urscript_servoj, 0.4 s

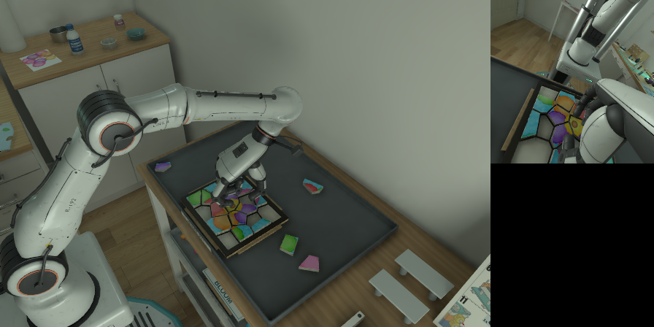R joints 5 36 75 -48 135 141, 554 -57 44, -2 -7 -100, -97 25 0, 25, tips 24 35 155, 24 99 156, 9 62 102, -14 57 88, -31 56 81. Torso joints 357. Base. Camera 194 -623 807, 41 61 -68, 82 -58 -3
servoj([0.0817, 0.6200, 1.3146, -0.8341, 2.3615, 2.4575])
rq_move(209)
set_thumb([0.024, 0.035, 0.155])
set_index([0.024, 0.099, 0.156])
set_middle([0.009, 0.062, 0.102])
set_ring([-0.014, 0.057, 0.088])
set_little([-0.031, 0.056, 0.081])
set_torso([0.357])
set_base([0.000, 0.000, 0.0000])

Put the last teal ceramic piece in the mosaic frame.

servoj([-0.1589, 0.7989, 1.0236, -1.2025, 2.5206, 1.9849])
set_thumb([0.024, 0.036, 0.155])
set_index([0.023, 0.099, 0.156])
set_middle([0.009, 0.062, 0.105])
set_ring([-0.014, 0.057, 0.093])
set_little([-0.030, 0.055, 0.084])
set_base([0.000, 0.000, -0.0003])
